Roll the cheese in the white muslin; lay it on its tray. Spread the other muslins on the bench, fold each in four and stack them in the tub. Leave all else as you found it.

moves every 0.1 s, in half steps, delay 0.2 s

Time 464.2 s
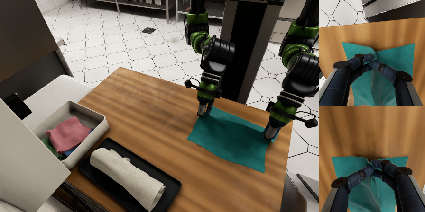C546 R533636370500600500551500586000t500495641i512507643m488507644e537606467 L582636342500600500435499424000t500506642i512495644m488494644e631607428

R478424519490514501500 L463424491494520501500
R478430524488518500500 L455430488494524501500
R476438530485524497500 L445438489496530500500
R479448536484530495500i500487494 L437446488497534498500
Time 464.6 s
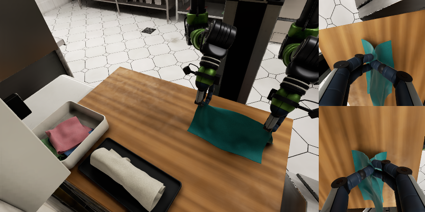C546 R530623371499600495556505583000t500495641i512507643m488507644e537606467 L577623340498600497428496430000t500506641i512495644m488494644e628607422

R480458542483534489500 L430456486495538497500
R484468544483538486500 L428464487494538494500
R488472545482540484500 L427470489494538494500
R492478545483540482500 L428476490495538492500
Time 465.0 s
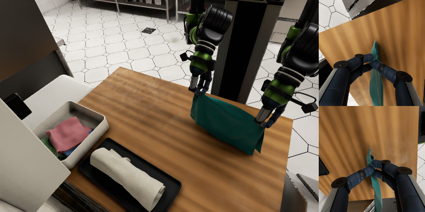C546 R527615376500599486567510573000t500495641i512507643m488507644e536606470 L568615338498600495418496444000t500506641i512495644m488494644e622605413

R496482543484540480500 L431480493495538492500
R498488539487538480500 L432486495495538490500
R502490534488538478500 L435490498495536490500
R506494532489538476500 L433494500495536490500
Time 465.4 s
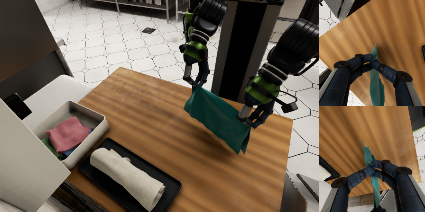C546 R525611382506597476582509556000t500495641i512507643m488507644e536607477 L557611336501600492407498462000t500505641i512495644m488494644e615602406

R508498529488536474500 L436496504498536489500i500513493
R512500526490536472500 L437498505498534489500
R511500524492534469500 L437498505499534487500
R511500524493534470500 L439498506497532486500
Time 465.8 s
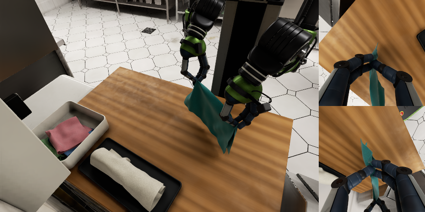C546 R526610387512594468593501538000t500495641i512507643m488507644e536607482 L547610335505599489402503481000t500505641i512495644m488494644e608599401

R511500524494532468500 L440498509498532484500
R509502523494532468500 L441500510498532484500
R509502523494532465500 L442500513498532484500
R510502521494532465500 L441500514500532486500
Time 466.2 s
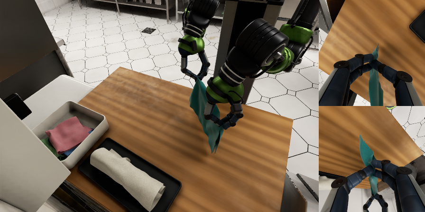C546 R527610390521590461597486520000t500495641i512507643m488507644e536607486 L537610335511599487401511499000t500505641i512495644m488494644e600595397

R509502520497530465500 L443500515500530486500
R508502517497530465500 L443500518501532484500
R506502516498528463500 L444500521501532484500
R509502513498528463500 L444500524503534485500
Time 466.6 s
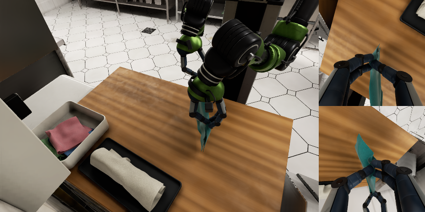C546 R529610393530584454595468504000t500495641i512507643m488507644e536607490 L528610337517597484403519516000t500505641i512495644m488494644e593591395

R509504513500528462500 L443502525503534485500
R511506509500526462500 L444504528503534485500
R510510506502526461500 L443506530503534485500
R511510505500524462500 L445508531504532486500
